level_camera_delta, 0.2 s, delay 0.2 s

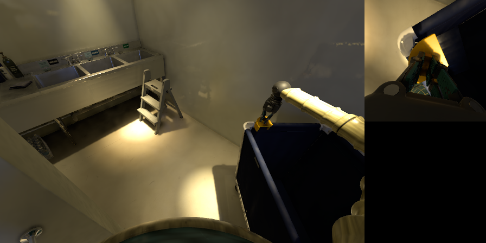R 548 633 724, 0 100 4, 71 3 -71, 15. Base. Head -5 42. Camera 766, 0 67 74, 100 0 0

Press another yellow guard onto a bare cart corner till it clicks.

R509507502495502501485 B500500500 E500500
